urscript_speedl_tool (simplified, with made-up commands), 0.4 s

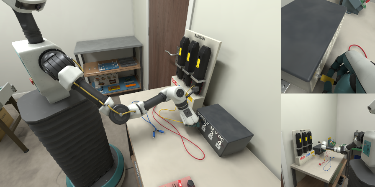R 282 618 539, 34 90 26, 31 15 -94, 1, tips 17 35 106, 18 57 108, 7 45 63, -10 42 56, -22 42 51. Base. Camera 660, -2 59 81, 100 3 0

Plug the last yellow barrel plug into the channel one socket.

speedl(in_tool([0.004, -0.003, 0.001, 0.00, 0.00, 0.00]), a=5)
rq_move(255)
set_thumb([0.007, 0.031, -0.019])
set_index([0.005, -0.026, -0.023])
set_middle([0.000, 0.000, 0.002])
set_ring([0.000, 0.000, 0.000])
set_little([0.000, 0.000, 0.000])
set_base([0.000, 0.000, 0.000])
